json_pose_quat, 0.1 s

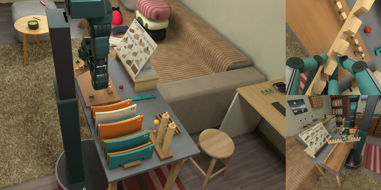R 78 324 976, 24 7 -97, 55 -83 8, 5, tips 0 -20 151, 5 3 152, -6 3 152. Base. Camera -171 -1108 2014, 32 68 -66, 93 -34 11
{"arm": {"position": [0.078, 0.324, 0.976], "rotation": [0.002, 0.948, 0.292, 0.128], "gripper": 0.005, "thumb": [0.000, -0.020, 0.151], "index": [0.005, 0.003, 0.152], "middle": [-0.006, 0.003, 0.152]}, "base": [0.000, 0.000, 0.000]}

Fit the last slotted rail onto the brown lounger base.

{"arm": {"position": [0.067, 0.341, 0.967], "rotation": [-0.015, 0.922, 0.369, 0.120], "gripper": 0.013, "thumb": [0.000, 0.000, 0.141], "index": [-0.021, -0.012, 0.132], "middle": [0.018, -0.010, 0.132]}}
